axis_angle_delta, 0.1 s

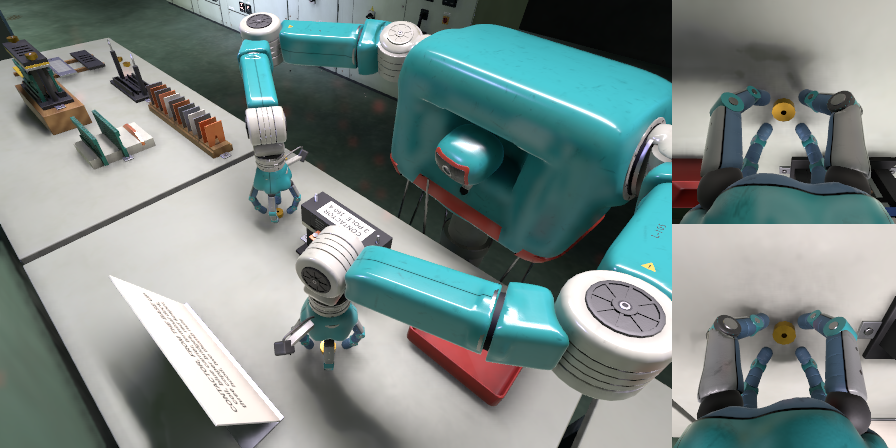R 386 -274 23, -1 0 -100, 60 80 -1, 46, tips 0 -30 124, 29 0 124, 0 29 124, -29 0 123. L 489 61 22, 0 0 -100, 80 -59 0, 46, tips 0 30 123, 29 0 123, 0 -29 123, -29 0 123. Base. Camera 670 288 588, -45 -55 -70, -79 61 3

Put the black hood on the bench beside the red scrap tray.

right position: 1.2 0.2 3.6; rotation: -0.05 -0.97 0.24 0.1; gripper: 9.3; thumb: 0.0 -2.6 -0.1; index: 2.8 0.0 -0.1; middle: 0.0 2.7 -0.1; ring: -2.8 0.0 0.0
left position: -0.2 -0.2 4.0; gripper: 9.4; thumb: 0.0 2.7 0.0; index: 2.8 0.0 0.0; middle: 0.0 -2.8 0.0; ring: -2.8 0.0 0.0
base: 0.0 0.0 0.0
